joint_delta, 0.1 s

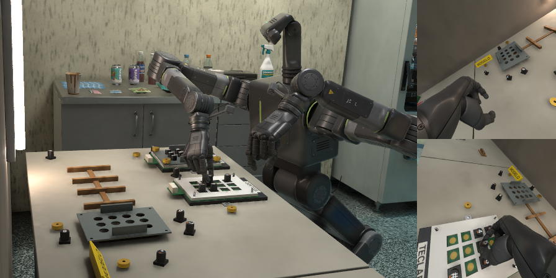R joints 116 21 -106 112 -92 49 -116, 395 67 56, -32 11 -94, 79 58 -20, 7, tips 15 32 124, 15 62 125, 6 45 63, -10 42 56, -22 42 51. L joints 126 80 -93 115 84 -81 35, 452 371 186, 0 -1 -100, -100 0 0, 18, tips 15 -24 124, 15 -71 125, 6 -43 74, -10 -40 66, -21 -39 60. Torso joints 209. Base. Camera 1280 1332 568, -55 -80 -25, -83 56 6

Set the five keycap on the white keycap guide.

R493498495499490495503493t501511496i502488496m500500499r500500500l500500500 Lt500500500i500501500m500500500r500500500l500500500 B500500500
